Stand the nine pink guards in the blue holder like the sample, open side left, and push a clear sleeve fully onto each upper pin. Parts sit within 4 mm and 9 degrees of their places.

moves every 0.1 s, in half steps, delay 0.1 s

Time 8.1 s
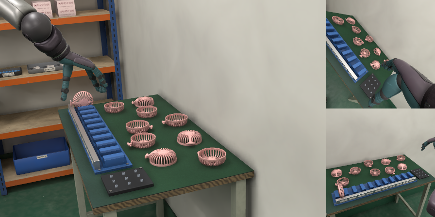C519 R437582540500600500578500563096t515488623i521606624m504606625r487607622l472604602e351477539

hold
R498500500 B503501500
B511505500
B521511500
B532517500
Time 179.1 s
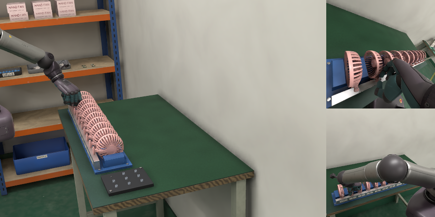C519 R393640684496600504589505456006t517530606i518557607m507544566r490541559l478541553e316539639

hold
Ri500502500
hold
R498490496
R497478494
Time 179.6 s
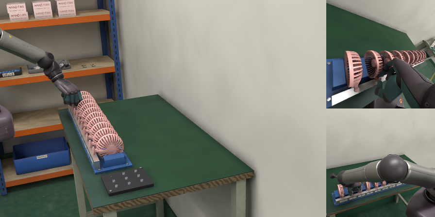C519 R393640684496600504589505456005t517532606i518560607m507544566r490542559l479541553e316539639

R497464468i500499501
R502454426i499502500m500500502r500500502l500500501
R510452384m500499505r500499504
R523456360m500500506r500499505l500499502
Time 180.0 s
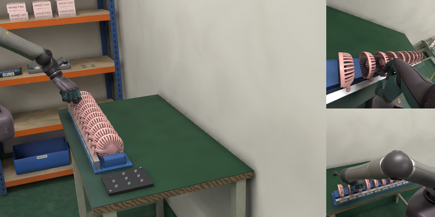C519 R393635677496600505589506456006t517532606i518561608m507544567r490541560l478541554e315534635

R532466350498500498500m500500505r500499505
R540474347r500499503l501498503
R546480348m500500502r500500502l501499503
R548484348
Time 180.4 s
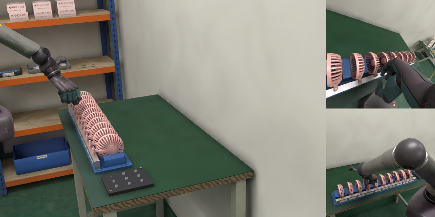C519 R398629654497600504590505456006t517532606i518562607m507544573r490540565l479539557e314523626

R552486349l500500502
R554490349498500498500
R556492349
R556496349
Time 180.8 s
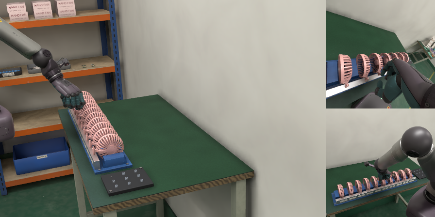C519 R407627630497600504590504456006t517532606i518562607m507544574r490540566l478539559e319515621

R558498351498500498500
R560500351
R562502352
R562504352496500498500
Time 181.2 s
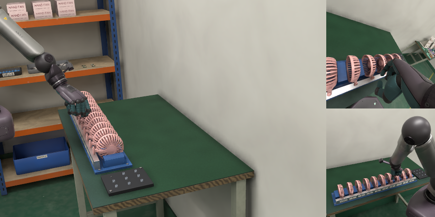C519 R417627606498600503590504456006t517532606i518562607m507544574r490540566l478539559e331509618

R563506354
R565510356
R569514356
R571516359
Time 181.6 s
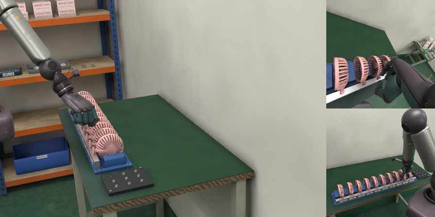C519 R427628583498600502590502456006t517532606i518562607m507544574r490540566l478539559e352505614

R573520361498502498500
R575526363
R580534366e637528418
R584542370e633540415
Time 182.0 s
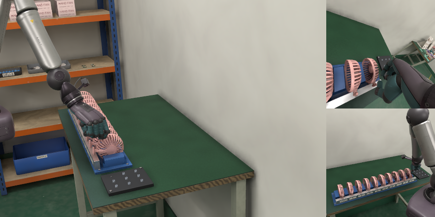C519 R440632562499600501590502456006t517532606i518562607m507544574r490540566l478539559e376505602

R589556383e631556421
R591570399500500498500e628572431
R584578424e614582452
R569578455e591582477
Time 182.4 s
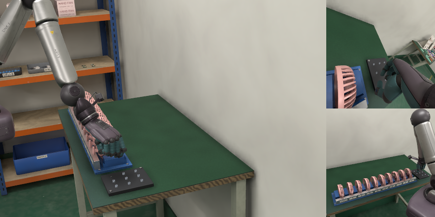C519 R455641544499600501590501456006t517532606i518562607m507544574r490540566l478539559e397513589

R544566480e564570499
R523548494e541552510
R508528499e523532512
Re511518509
